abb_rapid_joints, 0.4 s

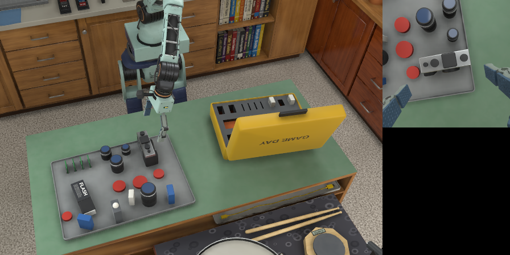R joints -10 40 -27 87 4 54 71, 579 -147 1036, 0 -24 -97, -99 -10 2, 138. Torso joints 431. Base. Camera 1698 -393 2294, -63 23 -74, 32 95 2
MoveAbsJ [-10.3,39.7,-27.4,86.7,4.1,54.1,70.6], vmax, fine, tool0;
g_MoveTo 137.9;
Set_torso [430.8];
Set_base [0.0,0.0,0.0];

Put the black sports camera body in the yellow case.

MoveAbsJ [-7.8,42.7,-28.4,85.6,5.2,51.6,72.2], vmax, fine, tool0;
